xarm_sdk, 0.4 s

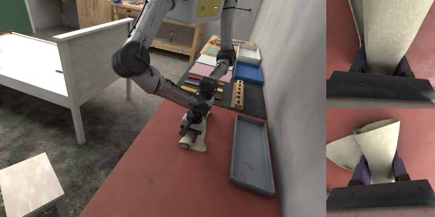R 300 -306 17, 0 0 -100, -95 -32 0, 40. L 233 -105 19, 1 0 -100, -95 -32 0, 44. Base. Camera 579 -901 602, -50 65 -57, 74 66 11
right.set_servo_cartesian([299.9, -305.9, 17.1, 179.9, -0.1, -71.5])
right.set_gripper_position(364)
left.set_servo_cartesian([232.7, -105.3, 18.9, -179.8, -0.2, -71.4])
left.set_gripper_position(399)
base.move(0.0, 0.0, 0.0)

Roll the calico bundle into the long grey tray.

right.set_servo_cartesian([330.9, -300.2, 63.1, 179.9, -0.2, -71.0])
right.set_gripper_position(293)
left.set_servo_cartesian([261.7, -101.7, 64.5, -179.8, 0.2, -70.8])
left.set_gripper_position(312)
base.move(-0.1, 0.1, 0.0)
